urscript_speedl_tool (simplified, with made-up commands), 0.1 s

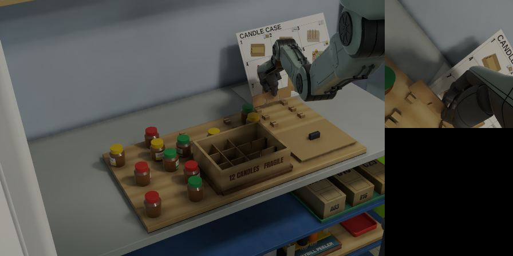R 260 944 1720, 24 96 12, -44 0 90, 0, tips 20 47 148, 31 64 150, 8 64 149, -13 49 74. Base. Camera 1860, -2 54 84, 100 5 0

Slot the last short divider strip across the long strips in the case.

speedl(in_tool([-0.011, -0.044, -0.187, -0.04, 0.00, -0.17]), a=5)
rq_move(254)
set_thumb([0.000, 0.000, 0.000])
set_index([0.000, 0.000, 0.000])
set_middle([0.000, 0.000, 0.000])
set_ring([0.000, 0.010, -0.023])
set_base([0.000, 0.000, 0.00])
